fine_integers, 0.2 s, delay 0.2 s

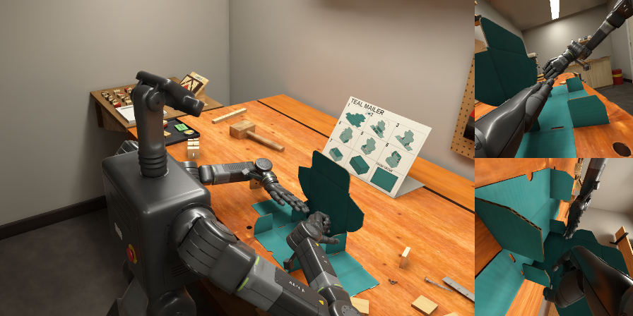R 516 -83 81, 84 -18 -51, 21 98 1, 22, tips 15 21 125, 16 73 125, 6 43 74, -10 40 66, -22 39 59. L 479 127 30, -34 -56 -76, -22 83 -51, 30, tips 56 -104 74, 27 -144 97, 4 -154 102, -18 -145 97, -40 -122 85. Base. Camera -318 -867 934, 47 75 -46, 85 -53 0
51585,-8299,8052,2238,20937,-1180,2190,1490,2111,12471,1556,7262,12535,648,4341,7372,-1000,3994,6563,-2157,3916,5950,47935,12696,3014,1589,-26172,7987,2955,5595,-10403,7399,2665,-14363,9691,448,-15354,10178,-1768,-14475,9726,-3976,-12243,8541,0,0,0

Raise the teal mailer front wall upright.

43705,-8256,11129,1786,23317,-825,2177,1501,2114,12476,1529,7316,12497,647,4355,7370,-1002,3998,6518,-2103,3916,5899,47603,12715,2289,1730,-25867,7690,2952,5601,-10444,7416,2688,-14304,9663,449,-15283,10226,-1756,-14461,9737,-4099,-11842,9014,1,20,-2
